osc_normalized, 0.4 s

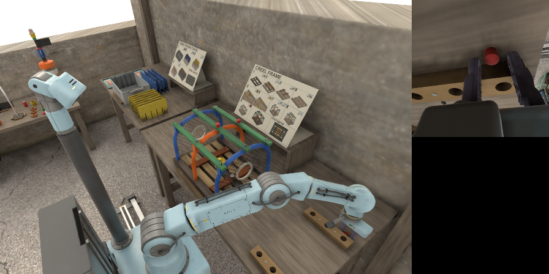R 706 -288 27, 0 1 -100, 1 -100 -1, 32. Base. Camera -6 -510 950, 39 70 -60, 84 -53 -8

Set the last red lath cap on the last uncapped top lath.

[0.000, -0.025, -0.068, 0.000, 0.000, 0.000, 0.12, 0.000, 0.000, 0.000]
